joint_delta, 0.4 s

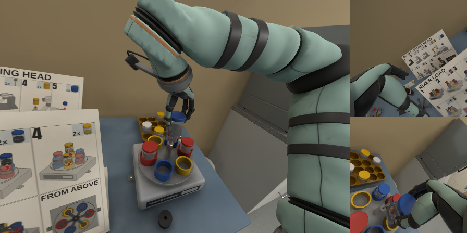R joints 165 73 -113 115 -134 155 -106, 436 -247 255, 1 0 -100, 14 -99 0, 38, tips 13 11 105, 18 62 105, 3 62 105. L joints 156 79 -73 83 160 -146 98, 457 267 455, 0 0 -100, -100 0 0, 81, tips 13 10 103, 18 -89 104, 3 -90 105. Torso joints 112. Base. Head -38 15. Camera 239 -57 415, 64 -59 -49, -58 -79 19

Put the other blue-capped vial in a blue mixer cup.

R350469614588576473759485t501516498i500490498m500496499 L495502502504497504499500 T501
